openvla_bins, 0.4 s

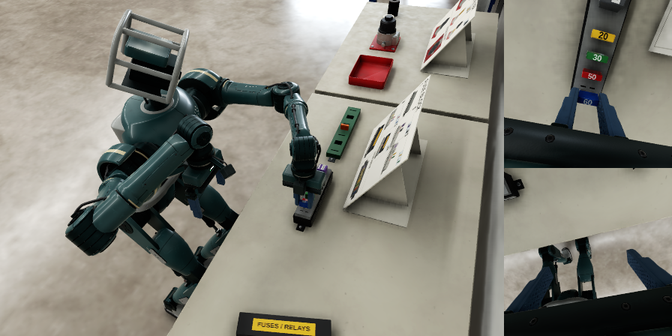R -107 72 1056, 8 72 69, -42 65 -63, 110. L 152 100 1221, 9 72 68, 91 22 -36, 28. Base. Camera 1012, -8 -72 -69

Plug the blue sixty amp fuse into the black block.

128 128 128 128 128 128 255 129 133 134 128 128 128 0 128 128 128
